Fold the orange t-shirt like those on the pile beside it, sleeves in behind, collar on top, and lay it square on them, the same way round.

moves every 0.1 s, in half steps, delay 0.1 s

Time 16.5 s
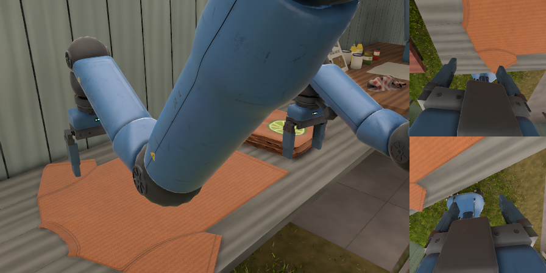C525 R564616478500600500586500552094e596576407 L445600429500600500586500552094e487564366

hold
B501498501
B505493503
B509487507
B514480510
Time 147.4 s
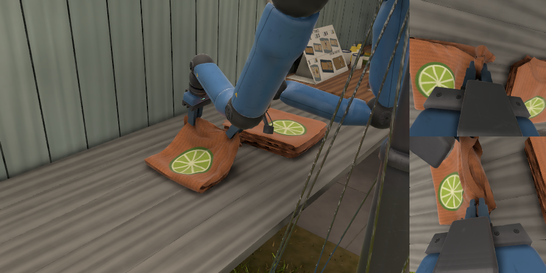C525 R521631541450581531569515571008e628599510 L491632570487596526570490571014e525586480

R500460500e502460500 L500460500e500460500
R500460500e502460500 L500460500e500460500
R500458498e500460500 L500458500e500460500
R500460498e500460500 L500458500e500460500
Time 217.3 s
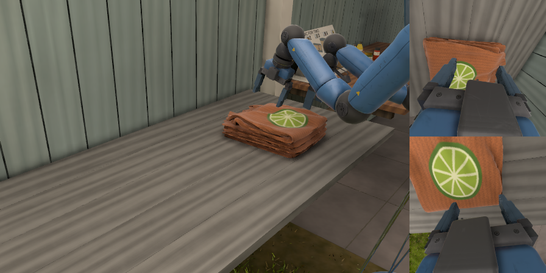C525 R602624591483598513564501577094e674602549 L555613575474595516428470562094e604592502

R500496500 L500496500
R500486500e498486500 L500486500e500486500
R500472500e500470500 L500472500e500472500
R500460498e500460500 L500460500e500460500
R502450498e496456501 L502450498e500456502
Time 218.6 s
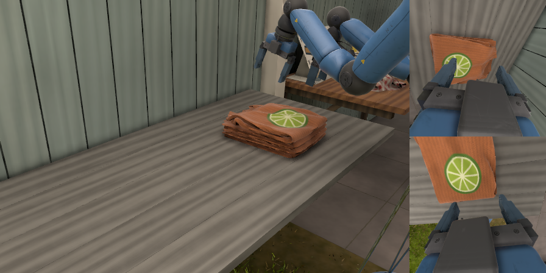C525 R602601591483598513564501577094e674581550 L555590575474595516428470562094e603571503

R500464500e500460500 L500464500e502462498
R502470500e502462498 L502470500e502464496
R500482500e504474499 L502482500e502474496
hold
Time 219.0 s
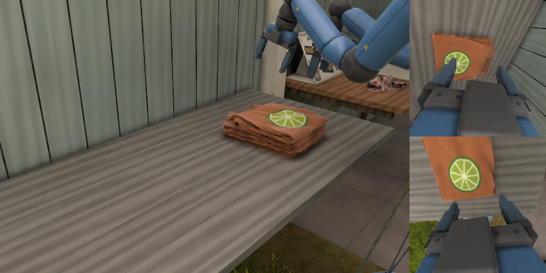C525 R602593591483598513564501577094e674571549 L556582575474595516428470562094e604561502

hold
hold
R500498500
hold
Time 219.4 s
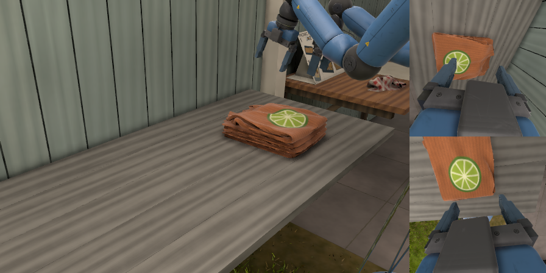C525 R602593591483598513564501577094e674571549 L556582575474595516428470562094e604561502

R498510500500502498491
R492528503
R483548508500502500481
R478562511
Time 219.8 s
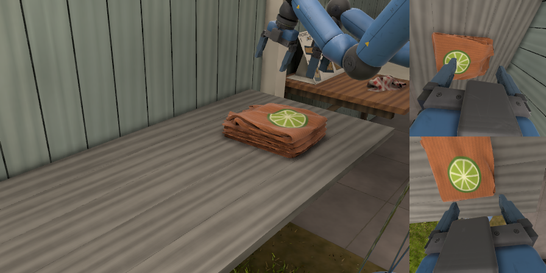C525 R600597592484598513564500576094e674571549 L556581575474595516428470562094e604561502

R474570513500500500474
R468574514
R464574516498500498500
R464570518
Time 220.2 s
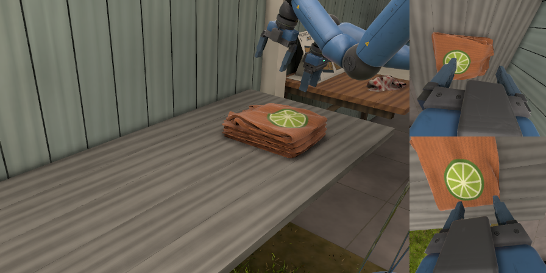C525 R594614595485598513565500576068e671570551 L556581575474595516428470562094e604561502

R464566518498500498500
R468560516497500496500
R474552513497500496500
R483544510496500498500
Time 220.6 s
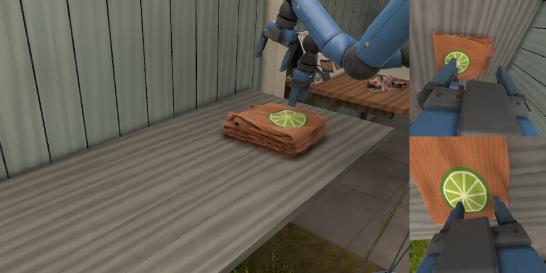C525 R587627598488599511565500576068e665566554 L556581575474595516428470562094e604561502

R489536505496500498500
R496532501498500498500
R500528500
R502524500500500500500
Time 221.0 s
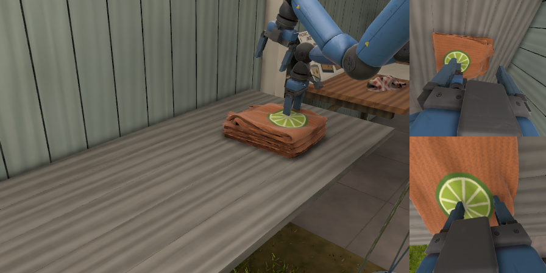C525 R585637600491599508565500576068e659562558 L556581575474595516428470562094e604561502

R502522498
R500518498
R500510500
hold
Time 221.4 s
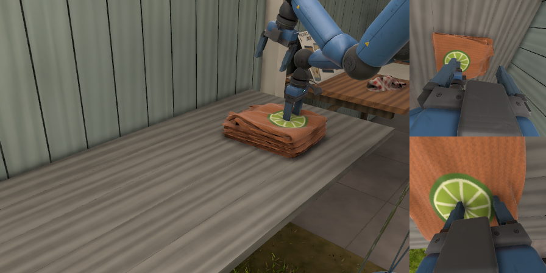C525 R585641600491599508565500576068e658562558 L556581575474595516428470562094e604561502

R500500500
hold
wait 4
R500504500
R500506500
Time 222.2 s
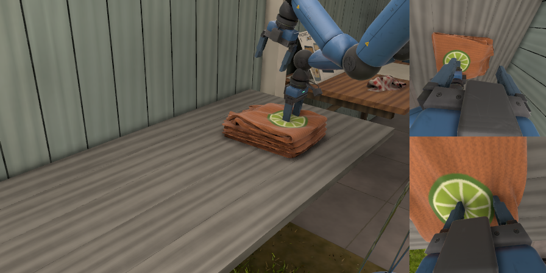C525 R585641600491599508565500576068e658562558 L556581575474595516428470562094e604561502

R500506500
R500506500
hold
hold
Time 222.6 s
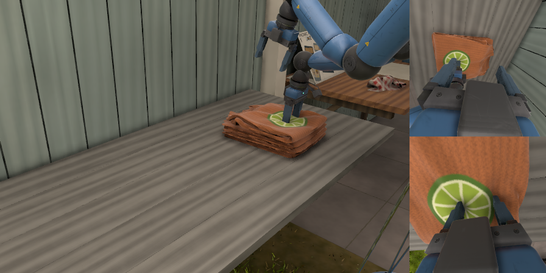C525 R585643600491599508565500576068e657561558 L556581575474595516428470562094e604561502

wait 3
R500494500
R500484500
R500476500
R502468498
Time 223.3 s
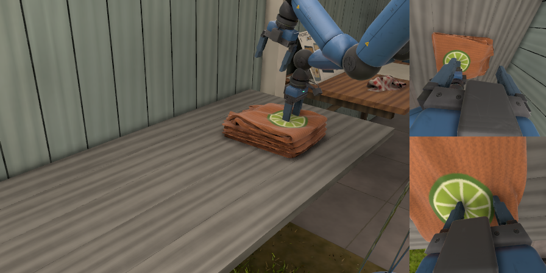C525 R584640600491599508565500576068e658562558 L556581575474595516428470562094e604561502

R502460498
R504456499502500502500
R510450497503500504500
R519444492503500504507
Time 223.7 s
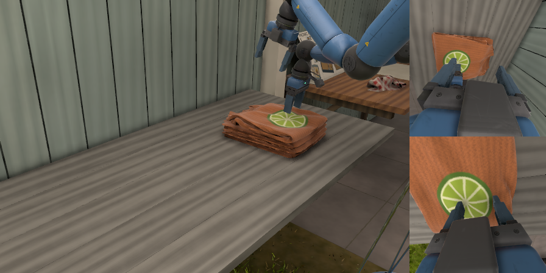C525 R585631600489599509565500576068e661564557 L555581575474595516428470562094e604561502

R526438487505500505500
R534434482505500505517
R539428481503500504500
R541422481501500504510
